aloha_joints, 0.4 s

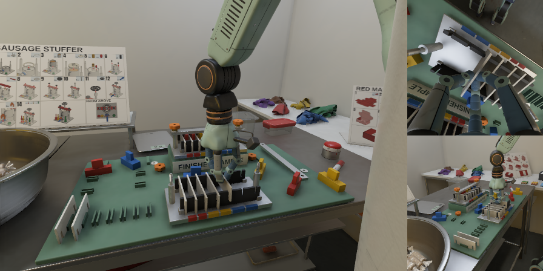R joints -10 11 128 -10 36 -65, 342 45 943, -2 -8 -100, 11 99 -8, 2, tips 0 -10 147, 6 5 146, -6 5 146. Torso joints 275. Base. Camera -62 267 1225, 86 -36 -35, -38 -92 2
[-0.179, 0.198, 2.228, -0.171, 0.625, -1.141, 0.01, 0.000, -0.010, 0.147, 0.006, 0.005, 0.146, -0.006, 0.005, 0.146, 0.275, 0.000, 0.000, 0.000]

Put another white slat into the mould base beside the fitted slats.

[-0.177, 0.218, 2.240, -0.179, 0.585, -1.131, 0.00, 0.000, -0.001, 0.143, -0.002, -0.003, 0.140, 0.002, -0.003, 0.140, 0.275, 0.000, 0.000, 0.000]
